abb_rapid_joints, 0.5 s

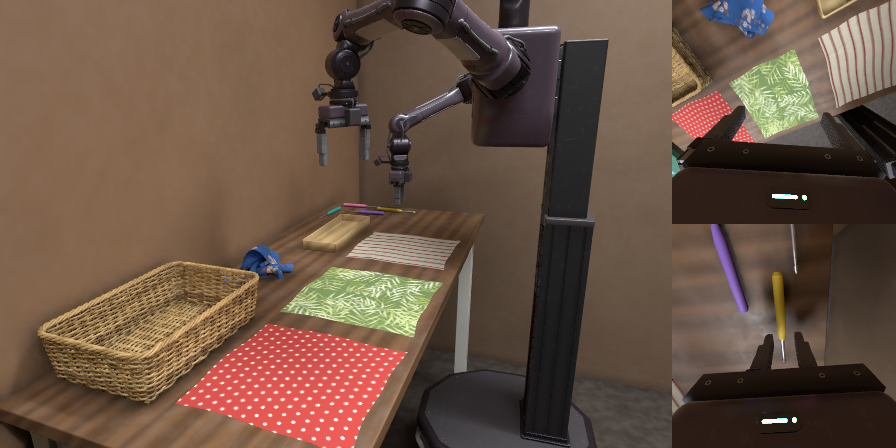R joints 62 71 -88 94 -66 -11 117, 413 -391 44, 0 0 -100, -9 -100 0, 29. L joints 137 60 -127 121 -84 22 110, 404 279 313, 0 0 -100, -57 -82 0, 110. Torso joints 778. Base. Camera 49 1356 489, 32 -90 -29, -95 -33 -3
T_ROB_R: MoveAbsJ [62.3,70.6,-88.5,94.4,-65.8,-10.6,116.9], vmax, fine, tool0;
T_ROB_R: g_MoveTo 29.4;
T_ROB_L: MoveAbsJ [137.2,59.8,-126.7,120.5,-83.9,21.5,109.5], vmax, fine, tool0;
T_ROB_L: g_MoveTo 110.0;
Set_torso [778.2];
Set_base [0.0,0.0,0.0];

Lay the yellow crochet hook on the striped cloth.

T_ROB_R: MoveAbsJ [63.4,65.8,-87.3,88.0,-67.9,-9.6,118.2], vmax, fine, tool0;
T_ROB_R: g_MoveTo 45.2;
T_ROB_L: MoveAbsJ [137.2,59.9,-126.8,120.6,-83.9,21.5,109.6], vmax, fine, tool0;
Set_base [-0.1,0.0,0.0];
